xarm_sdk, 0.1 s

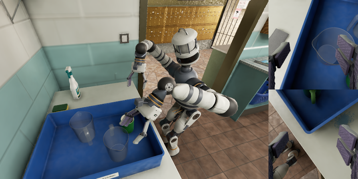R 441 62 219, 20 29 -94, 82 -57 0, 89. L 566 402 244, 67 18 -72, 26 -97 0, 84. Camera 634 703 675, -22 -78 -59, -96 27 0
right.set_servo_cartesian([440.8, 61.9, 219.4, 180.0, -20.6, 55.1])
right.set_gripper_position(630)
left.set_servo_cartesian([566.4, 402.3, 243.7, -179.9, -44.2, 15.1])
left.set_gripper_position(596)

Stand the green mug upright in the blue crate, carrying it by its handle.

right.set_servo_cartesian([436.6, 55.9, 220.8, 180.1, -20.1, 55.1])
right.set_gripper_position(636)
left.set_servo_cartesian([566.4, 402.4, 243.9, -179.9, -44.2, 15.1])
